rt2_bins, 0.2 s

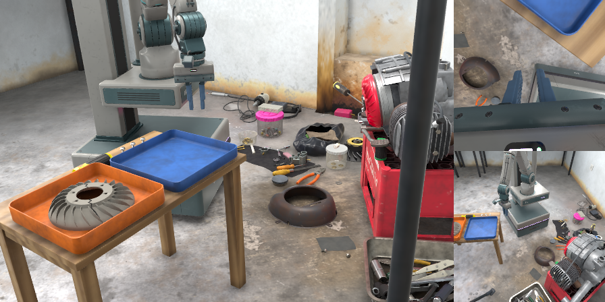R 306 -344 501, 1 -4 -100, -96 -27 0, 22. Base. Camera 746 -1589 952, -25 87 -42, 97 25 -6

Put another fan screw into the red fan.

0 94 101 133 131 131 176 205 128 128 128
